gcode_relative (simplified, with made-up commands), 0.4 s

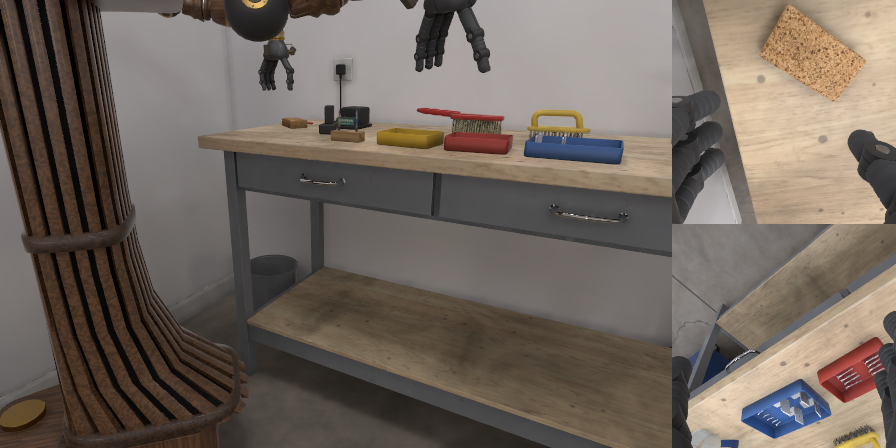R 624 -324 1100, 20 9 -98, -19 98 5, 126, tips 0 -75 145, 23 74 147, 0 74 147, -23 74 147. L 426 525 1045, 2 -1 -100, 57 -82 2, 88, tips 0 55 146, 23 -51 147, 0 -51 147, -23 -51 147. Camera 190 -1088 1075, 25 91 -32, 96 -27 0

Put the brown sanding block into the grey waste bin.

T2 G91 G1 X10.9 Y-1.5 Z-18.7 A-0.3 B0.1 C16.4 S78.1
T2 M100 (thumb) 0.0 -12.5 1.0
T2 M100 (index) 0.0 5.7 0.0
T2 M100 (middle) 0.0 5.7 0.0
T2 M100 (ring) 0.0 5.7 0.0
